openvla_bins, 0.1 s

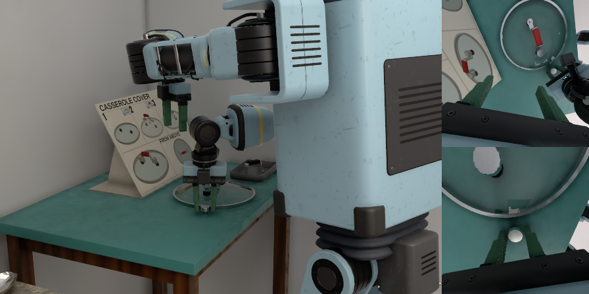R -42 160 1460, 0 97 26, 100 1 -5, 32. L -129 -64 1541, 1 97 25, 54 21 -82, 80. Base. Camera 528, 0 -97 -24

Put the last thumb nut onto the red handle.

128 128 128 128 128 128 27 128 128 128 128 128 128 186 128 128 128
